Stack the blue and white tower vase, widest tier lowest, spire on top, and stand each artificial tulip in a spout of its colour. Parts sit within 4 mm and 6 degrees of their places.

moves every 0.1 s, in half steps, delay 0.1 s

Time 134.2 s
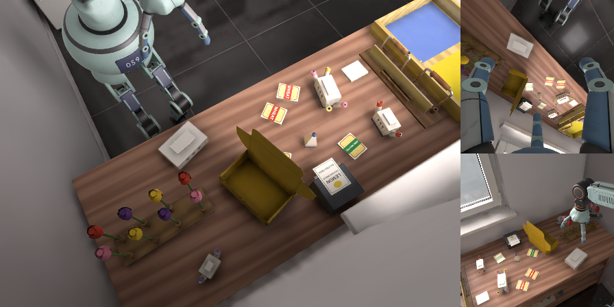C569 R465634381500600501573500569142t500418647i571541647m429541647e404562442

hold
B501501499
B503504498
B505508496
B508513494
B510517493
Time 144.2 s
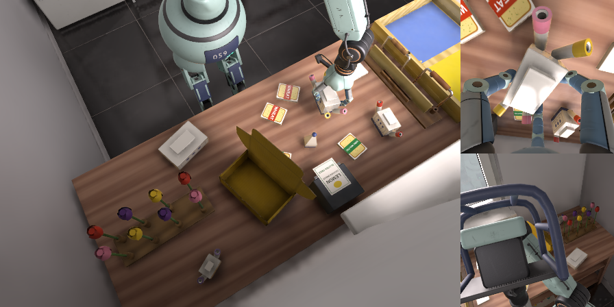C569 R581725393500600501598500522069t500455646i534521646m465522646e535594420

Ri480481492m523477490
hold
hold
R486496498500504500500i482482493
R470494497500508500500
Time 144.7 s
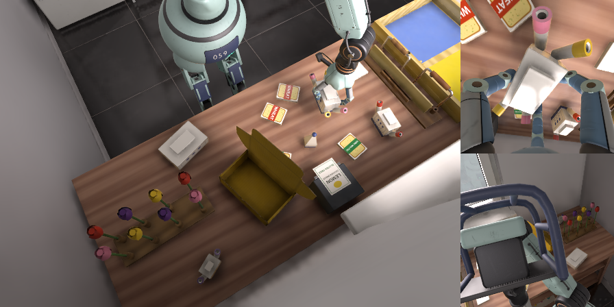C569 R581724392499600501598500522069t500454646i533521646m464522646e534593420

R443490495499514502500
R416488493499518502500i482481493m522477491
R401488494500522500500
R392490496500526500500
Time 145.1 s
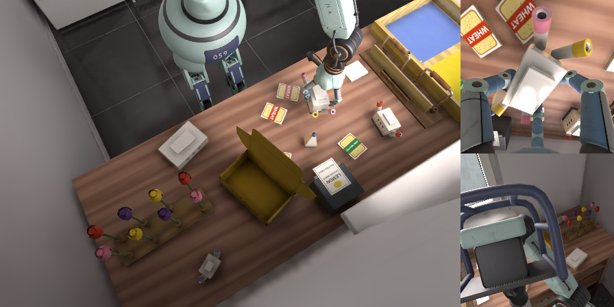C569 R570722391499600500599501512069t500454646i534521646m464521646e528588419

R387490498499526502500i483482493
R389492501501526503500
R390494503501526503500i484482493m521477490
R391494501499526502500
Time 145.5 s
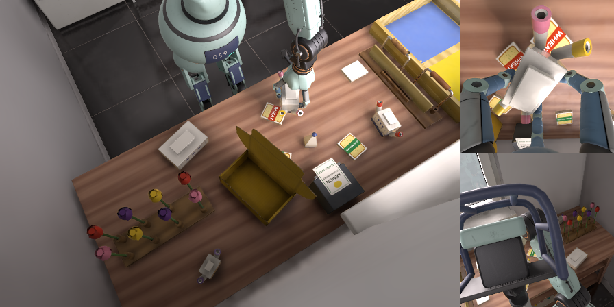C569 R543721391500600501600500490069t500454646i534520646m464521646e514580418

R387494498499526502500
R387494494501528503500
R390496484501530503500i485482494m520476491
R393494475499532502500
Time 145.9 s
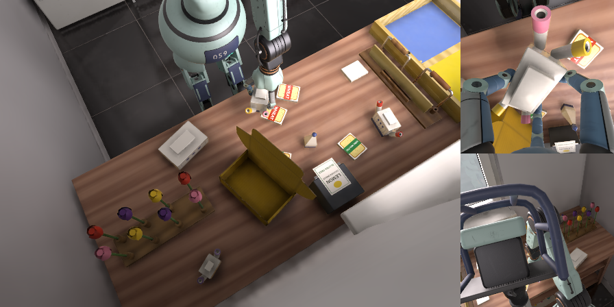C569 R522720390499600501596501473069t500453646i534520646m464521646e505576418

R399492462499530502500
R402490451499526502500
R403488442501522503500i486482494m520476491
R406486439501520503500
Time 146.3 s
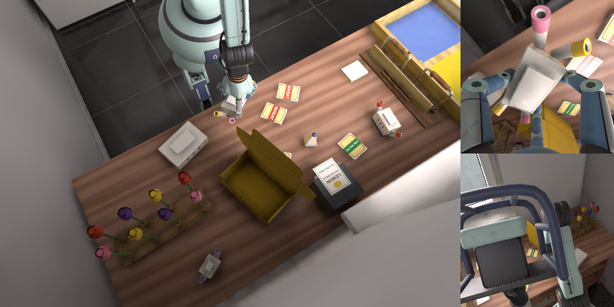C569 R497718381500600501587501450069t500453646i534520646m464520646e491575414

R408484438499518502500
R409484436499516502500
R411484437499514502500i487482494m519477491
R411482437499514502500
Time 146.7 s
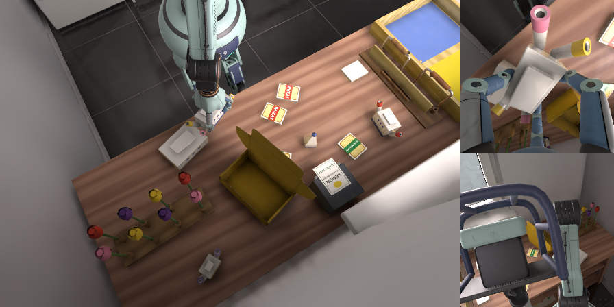C569 R479716370500600501580501440069t500453646i534519646m464520646e483576410

R416482440499514502500
R425488445499512502500
R444512459499508502500i488481494
R463534472499504502500
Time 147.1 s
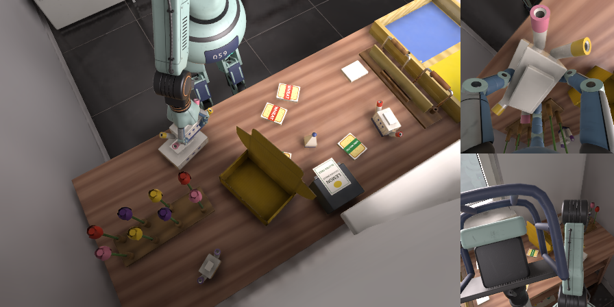C569 R459713355500600501573501432069t500453646i535519646m464520646e473581404

R482540484
R495530496
R500514500
R500504500
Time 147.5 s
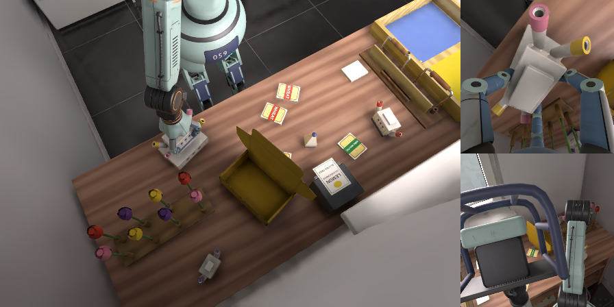C569 R456720353499600501572501431069t500452646i535518646m465520646e471586399

hold
hold
R500506500502502501500
R498514499502504501500
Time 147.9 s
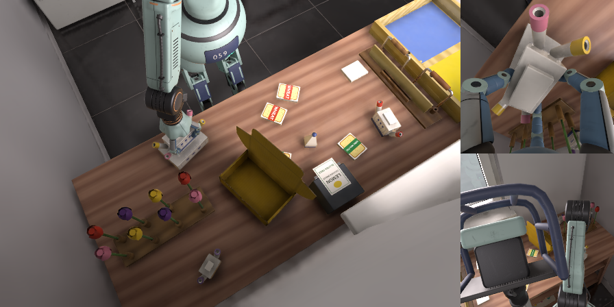C569 R456722353499600502572502431069t500452646i535518646m465520646e471587398

R499516497
R500516500
R500514500
R500510500
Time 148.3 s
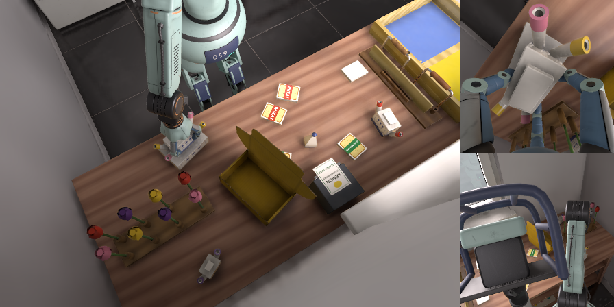C569 R455725352499600502571502430069t500452646i535518646m465520646e471589396

R500506500
hold
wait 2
R500500500t500515498i493492498m511490497
Rt500499500i499500500m501500500
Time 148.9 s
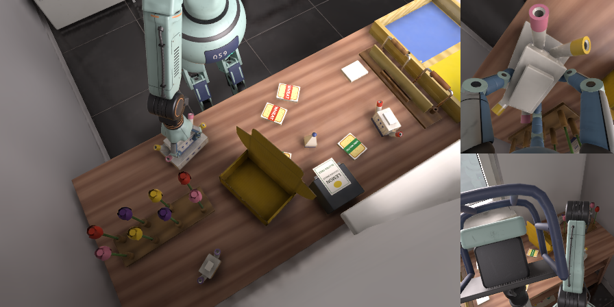C569 R455726352499600502571502430069t500452646i535518646m465520646e470590395

Rt500498500i502501500m498501500
Rt500496500i504502500m496501500
Rt500491500i513507500m487506500
Rt500488500i516510500m484508500
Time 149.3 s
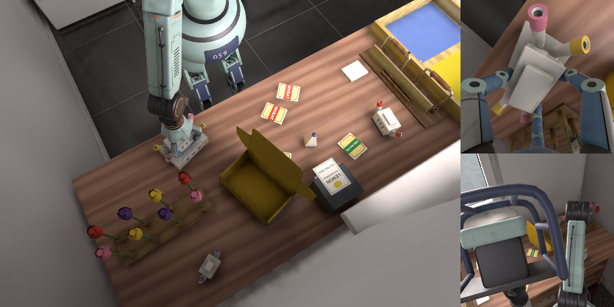C569 R455726352499600502571502430076t500448647i537520646m463522646e470590395

Rt500494500i511508500m487507500
Rt500501500i504504500m495503500
Rm500501500
Rm502500500
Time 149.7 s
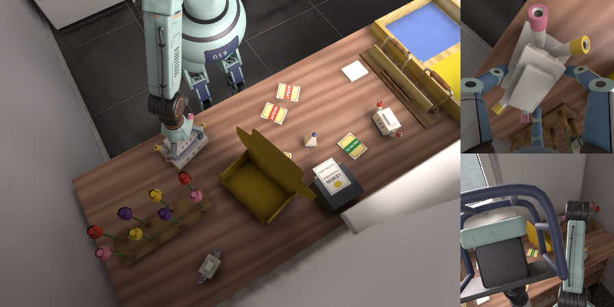C569 R455726352499600502571502430100t500441647i550529646m449529647e470590395

R500492500
R500480500
R500460500
R500434500
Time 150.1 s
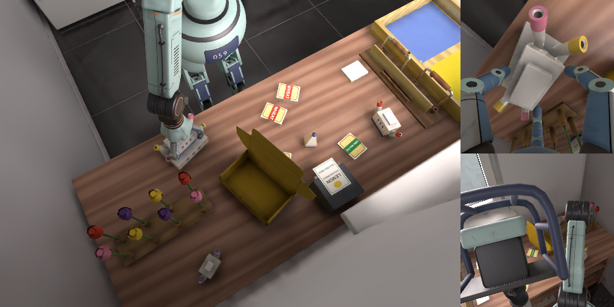C569 R455723352499600502571502430098t500443647i550529646m451529647e471587398

R509422505500498500500
R522422511500496500500
R543430522500490500500
R567438534498484499500
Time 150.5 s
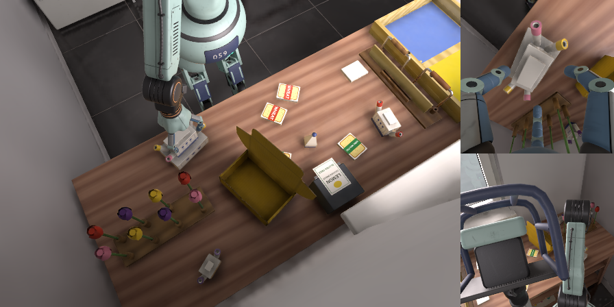C569 R458709353499600501572502431098t500443647i550529646m451529647e474579406

R584448541498482499500
R587452542500482500500
R589456543500482500500
R594458542498482499500
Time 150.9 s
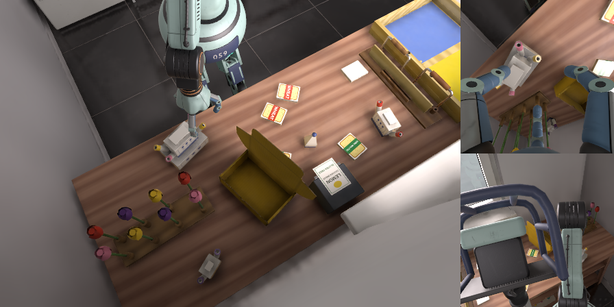C569 R476695363498600500581501442098t500443647i550529646m451529647e483569424

R596464541498484499500
R599472539501486498500
R602484536501490498500
R606498531501494498500
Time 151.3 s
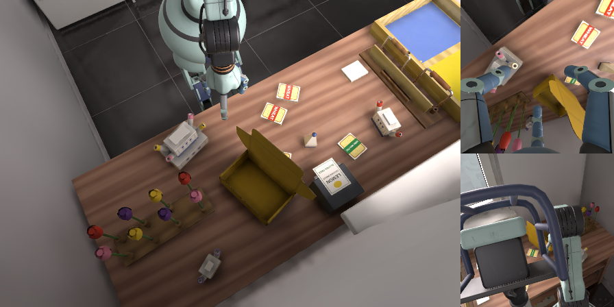C569 R497688371498600498588501452098t500443647i550529646m451529647e488565435

R608512523
R608520515
R610524509
R608526504499498497500
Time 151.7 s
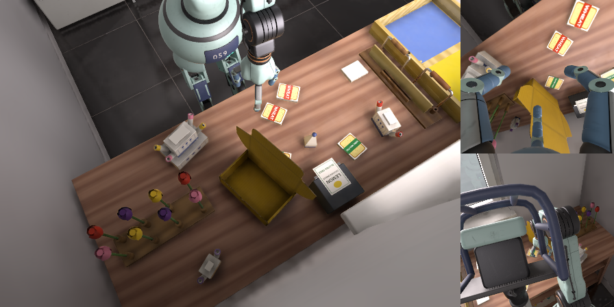C569 R518690376498600498588501453098t500443647i550529646m451529647e493566433

R609528500
R609530499501496498500
R610530497501492498500
R611528495499486497500
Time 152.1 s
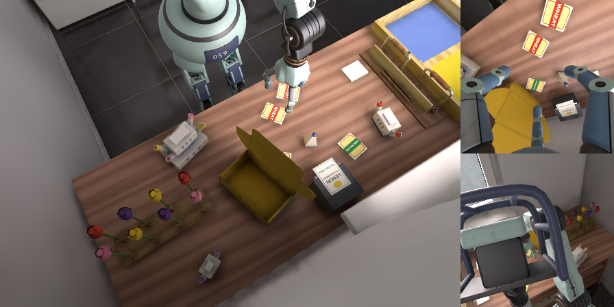C569 R541696377498600497589501455098t500443647i550529646m451529647e504571427

R608526496496482499500
R607526498496478499500
R609526499497476497500
R609526499496474499500
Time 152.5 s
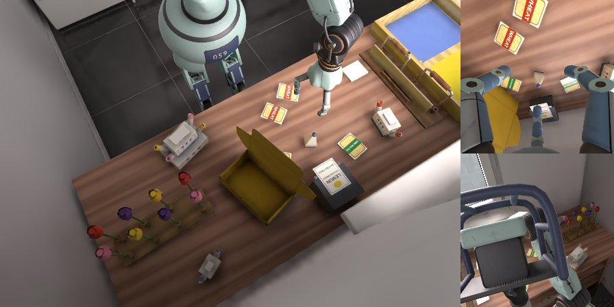C569 R564701376498600496594501467098t500443647i550529646m451529647e517580422

R607524498496472499500
R609524499496470499500
R607522500496470499500
R607522500496468499500
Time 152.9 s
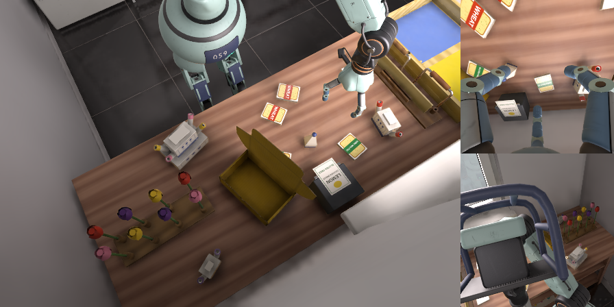C569 R588707376499600493599500487098t500443647i550529646m451529647e531591419

R607522498496468499500
R607524498494468498500
R609524500494468498500
R607524500496466499500
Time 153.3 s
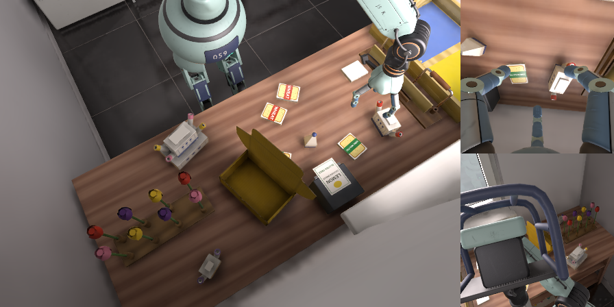C569 R614712376501599490599500514098t500443647i550529646m451529647e548611419

R591534497496472499500
R567552494497480497500
R542556494497486497500
R519544493
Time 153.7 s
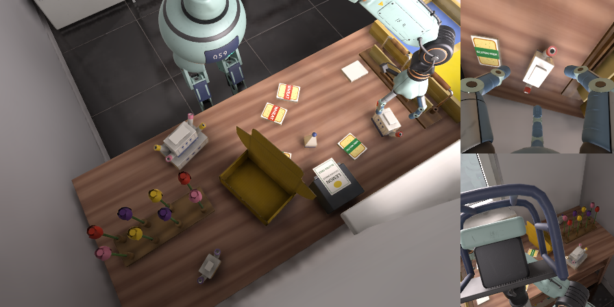C569 R632721375503599488594501533098t500443647i550529646m451529647e557631419

R508526496
R501510496
hold
hold
